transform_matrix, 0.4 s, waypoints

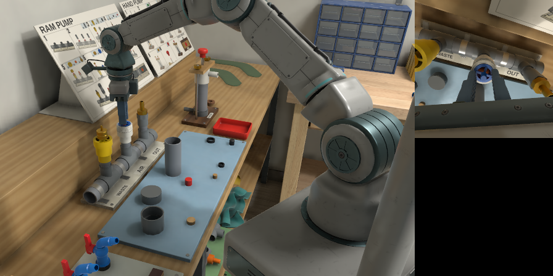R 694 135 958, 0 0 -100, 81 -59 0, 24. Base. Camera -204 589 1433, 67 -57 -48, -64 -77 4
matrix: 0.588 0.808 -0.003 0.694 0.809 -0.588 0.001 0.135 -0.001 -0.003 -1.000 0.958; gripper: 0.024
base: 0.000 0.000 0.000

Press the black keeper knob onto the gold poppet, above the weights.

matrix: 0.585 0.811 -0.002 0.681 0.811 -0.585 0.001 0.084 0.000 -0.003 -1.000 0.981; gripper: 0.027
base: 0.000 0.000 -0.001
